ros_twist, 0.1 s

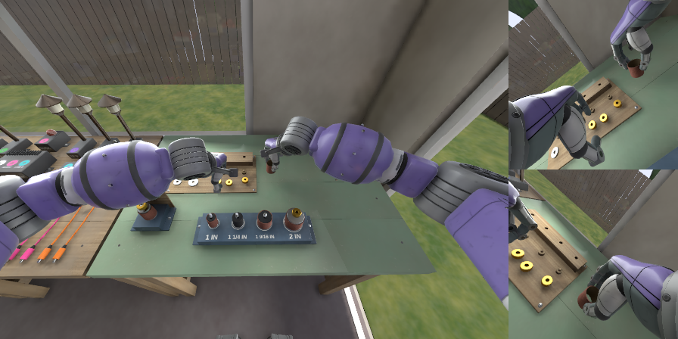R 567 -62 95, 1 0 -100, 97 25 1, 28, tips 15 25 124, 24 68 125, 7 69 125, -10 43 56. L 488 102 101, 0 0 -100, -100 6 0, 26, tips 15 -17 109, 17 -74 107, 6 -44 73, -10 -40 65. Base. Head 0 48. Camera 150 0 528, 67 0 -74, 0 -100 0

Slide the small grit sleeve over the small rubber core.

right_twist: {linear: {x: -0.118, y: 0.067, z: 0.045}, angular: {x: 0.00, y: 0.03, z: 0.29}}
right_gripper: {position: 0.014}
right_thumb: {thumb_x: 0.000, thumb_y: 0.000, thumb_z: 0.000}
right_index: {index_x: 0.000, index_y: 0.000, index_z: 0.000}
right_middle: {middle_x: 0.000, middle_y: 0.000, middle_z: 0.000}
right_ring: {ring_x: 0.000, ring_y: 0.000, ring_z: 0.000}
left_twist: {linear: {x: 0.094, y: 0.185, z: -0.068}, angular: {x: -0.01, y: 0.00, z: 0.70}}
left_gripper: {position: 0.028}
left_thumb: {thumb_x: 0.000, thumb_y: 0.000, thumb_z: 0.000}
left_index: {index_x: 0.000, index_y: 0.000, index_z: 0.000}
left_middle: {middle_x: 0.000, middle_y: 0.000, middle_z: 0.000}
left_ring: {ring_x: 0.000, ring_y: 0.000, ring_z: 0.000}
cmd_vel: {linear: {x: 0.000, y: 0.000}, angular: {z: 0.00}}
head: {pan: 0.00, tilt: 0.00}
